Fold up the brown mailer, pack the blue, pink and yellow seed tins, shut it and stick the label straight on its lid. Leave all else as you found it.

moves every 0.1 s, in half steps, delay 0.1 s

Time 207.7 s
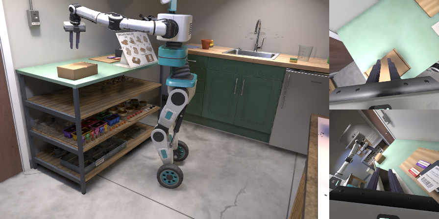C522 R436548845446532422469578553031e525527844 L351568689481594529584501554026e431520640

R496618564459554479500
R500626550456556478500
R504632535453554478500
R504630525456550478500
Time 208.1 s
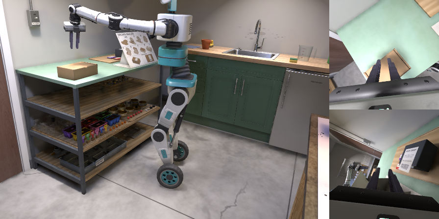C522 R435573860422520440500595531031e531534844 L351568689481594529584501554026e431520640

R503584513472532486500
R501530504
R500502500
hold
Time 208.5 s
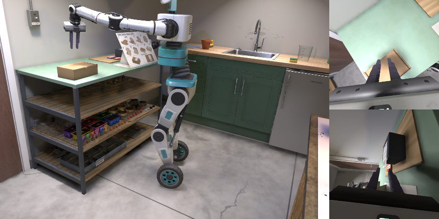C522 R436591863412517456515599507031e534538844 L351568689481594529584501554026e431520640

hold
hold
R499498498
hold
hold
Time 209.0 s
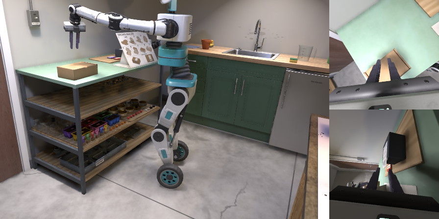C522 R436591863412517456515598508031e534538844 L351568689481594529584501554026e431520640

hold
R465504484499498498500
R434508470
R432508467500498500500
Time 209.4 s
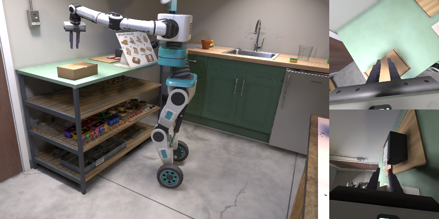C522 R431591861412517455516598508031e533538844 L351568689481594529584501554026e431520640

R452504476500500500469e474504499
R475500487
hold
hold
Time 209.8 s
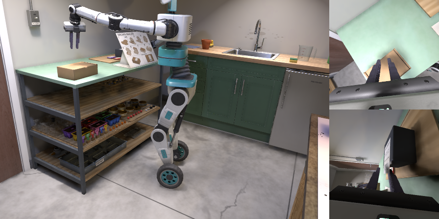C522 R422592856412518455516598508028e527540843 L351568689481594529584501554026e431520640

hold
hold
R500500500
R500486500
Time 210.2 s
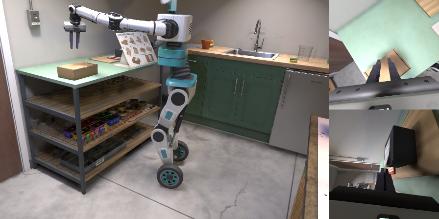C522 R422591856412516455515599506002e527540843 L351568689481594529584501554026e431520640

R501466502
R501440502
R500424500
R500446500
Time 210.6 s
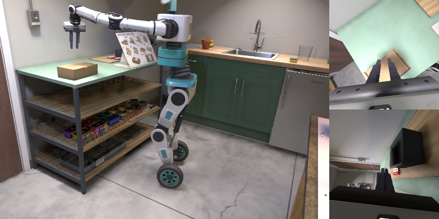C522 R422582856412517455516598507000e531536844 L351568689481594529584501554026e431520640

hold
R500500500
hold
hold
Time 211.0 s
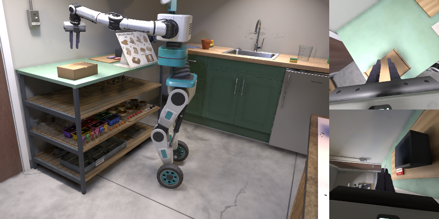C522 R422578857412518455516598508000e534533844 L351568689481594529584501554026e431520640

hold
hold
R500502500
hold
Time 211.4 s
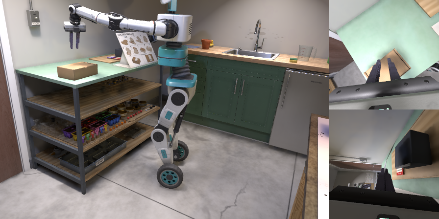C522 R422578856412518455516598508000e534533844 L351568689481594529584501554026e431520640

hold
hold
R467470470516472495500
R435442439531448488500
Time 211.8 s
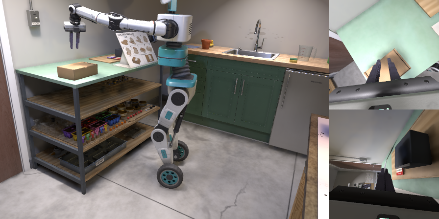C522 R422578856414519453516598509000e534534844 L351568689481594529584501554026e431520640

R432434414536446485500
R449440398535456486500e427458493
R465444388531464491500
R470450382530468493500
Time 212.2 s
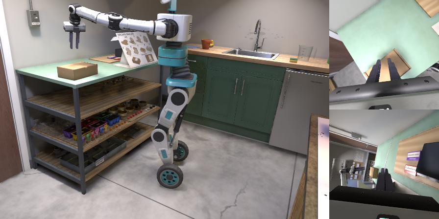C522 R409563836438541433515590540000e515530843 L351568689481594529584501554026e431520640

R472458378527472492500
R474460377522476493500
R475466375521478494500e459460483
R474470374518480494500
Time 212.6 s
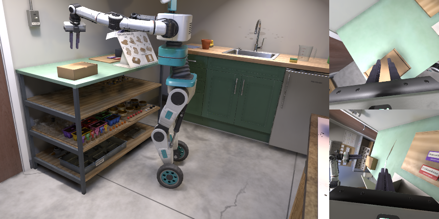C522 R403554809455557431510580559000e508522841 L351568689481594528584501554026e431520640

R473476372515484493500
R471482373512486493500
R470490372510488493500
R466498370507492492500
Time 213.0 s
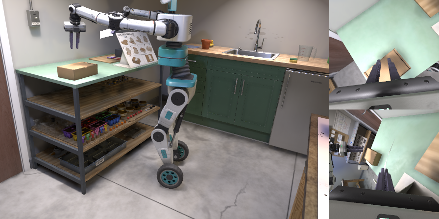C522 R397550781467567434506572569000e496514834 L351568689481594528584501554026e431520640

R464508371503496490500e431478447
R461516374498500491500e433484443
R458522373494504492500
R458530373491506492500
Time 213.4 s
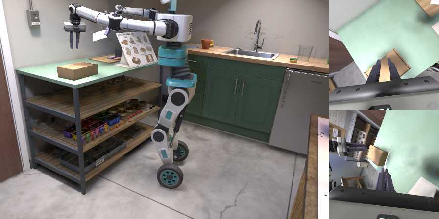C522 R390552753473570434509570571000e481509823 L351568689481594528584501554026e431520640

R460534375485510494500
R458538376482516496500
R459542378477520500500
R462544378472524503500
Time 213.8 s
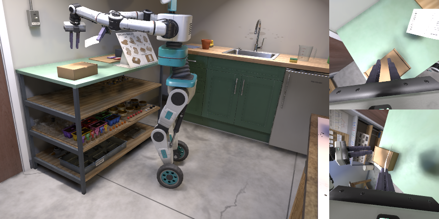C522 R381560725471564429519576562000e469513809 L351568689481594528584501554026e431520640

R465546378468530507500
R467546382464536512500
R472544388459538516500
R477542394457540520500
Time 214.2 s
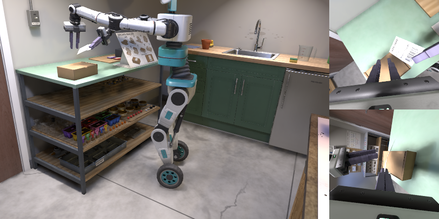C522 R374570699451544425525590536000e462522800 L351568689481594528584501554026e431520640

R481544396455544524500e472566413
R482546398452548526500e482620391
R486538433465540520500
R496514475
